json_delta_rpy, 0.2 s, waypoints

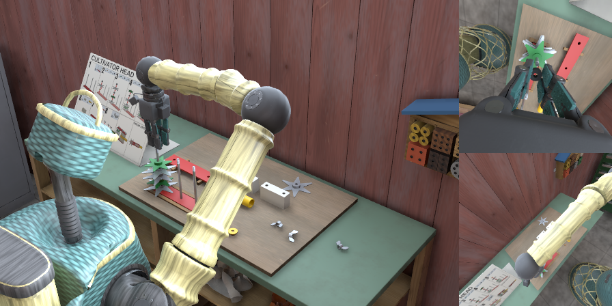R 570 223 204, -1 -1 -100, 100 -8 -1, 19. Camera -587 -949 1194, 67 52 -54, 60 -80 -3

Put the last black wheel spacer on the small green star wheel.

{"arm": {"position": {"x": 1.3, "y": 11.6, "z": -9.2}, "rotation": {"roll": 0.5, "pitch": -0.4, "yaw": 0.0}, "grip": 0.10}}
